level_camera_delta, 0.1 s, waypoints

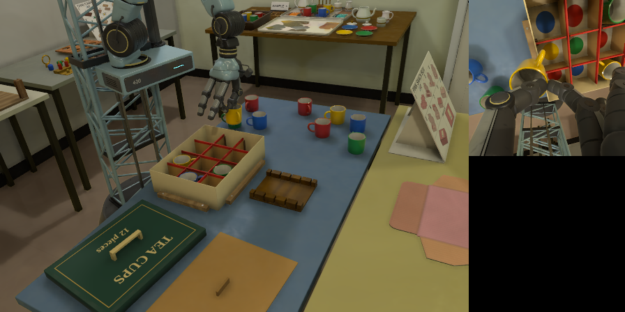R -71 588 1289, -10 99 -10, -68 -14 -72, 0, tips 0 -11 175, 30 108 171, 0 8 178, -30 99 175. Base. Camera 767, -4 52 85, 100 8 0

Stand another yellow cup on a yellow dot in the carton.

R477511463499510501500t500521489i500500499m500467480r500499500 B500500500
